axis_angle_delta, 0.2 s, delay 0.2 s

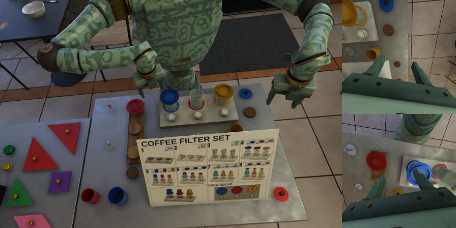R 316 -186 149, -8 -1 -100, -18 98 0, 75. L 543 241 196, -1 0 -100, 47 88 -1, 72. Base. Camera 867 -176 838, -52 5 -85, 24 97 -9

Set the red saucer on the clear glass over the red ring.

right position: -2.0 -8.0 -2.7; rotation: -0.17 0.99 -0.01 6.0; gripper: 7.0
left position: 0.0 0.0 0.0
base: 0.0 0.0 0.0
